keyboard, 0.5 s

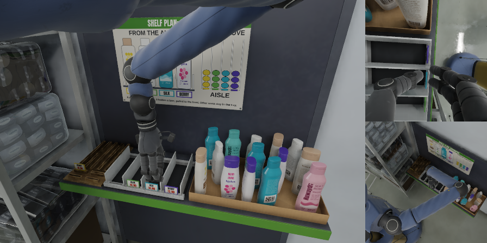R -99 508 613, 11 99 -6, -25 -3 -97, 11, tips 0 -17 176, 15 16 178, -15 16 178. Base. Camera 605, -1 45 90, 100 2 0

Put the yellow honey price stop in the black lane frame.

> a121 r1 w43 i1 j2
